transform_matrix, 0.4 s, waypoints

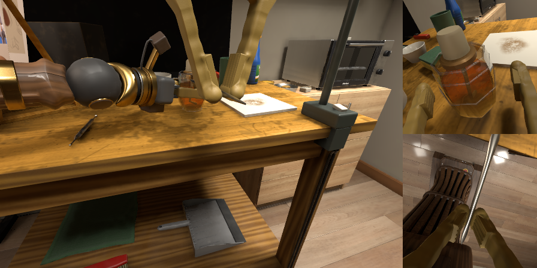R 340 -93 115, -7 0 -100, 2 -100 0, 4. L 604 -124 48, 54 -81 -22, -83 -55 0, 100. Camera 177 -26 153, 86 -25 -45, -28 -96 0
right matrix: 0.997 0.024 -0.070 0.340 0.024 -1.000 -0.004 -0.093 -0.070 0.002 -0.998 0.115; gripper: 0.004
left matrix: 0.120 -0.832 0.541 0.604 -0.187 -0.554 -0.811 -0.124 0.975 -0.004 -0.222 0.048; gripper: 0.100

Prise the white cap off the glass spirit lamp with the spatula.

right matrix: 0.997 0.024 -0.070 0.341 0.024 -1.000 -0.004 -0.093 -0.070 0.002 -0.998 0.114; gripper: 0.000
left matrix: 0.116 -0.832 0.543 0.610 -0.193 -0.555 -0.809 -0.132 0.974 -0.011 -0.225 0.048
